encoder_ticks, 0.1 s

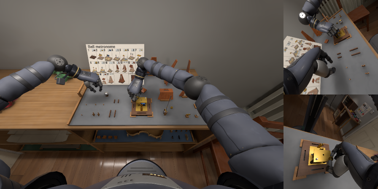R joints 77 2 -87 47 115 -94 -106, 522 31 899, -1 1 -100, -87 49 2, 5, tips 18 32 107, 18 60 108, 7 43 74, -10 40 66, -21 40 59. L joints 74 62 -75 92 111 -66 -52, 533 273 966, 0 0 -100, -26 96 0, 7, tips 15 -31 124, 15 -63 125, 6 -44 74, -10 -40 66, -21 -39 60. Torso joints 703. Base. Head 0 50. Camera 128 1 1410, 64 0 -77, 0 -100 0
2927,2067,1061,2583,3358,979,839,5,18,32,107,18,60,108,7,43,74,-10,40,66,-21,40,59,2890,2754,1190,3089,3311,1301,1451,7,15,-31,124,15,-63,125,6,-44,74,-10,-40,66,-21,-39,60,703,0,0,2048,2049,2617

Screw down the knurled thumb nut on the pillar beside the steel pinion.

2923,2111,1065,2652,3359,1047,939,0,19,41,102,20,52,103,7,43,71,-10,40,63,-21,40,57,2890,2754,1190,3091,3310,1301,1454,7,15,-32,124,16,-63,126,6,-44,74,-10,-40,66,-21,-39,59,703,0,0,2048,2050,2617
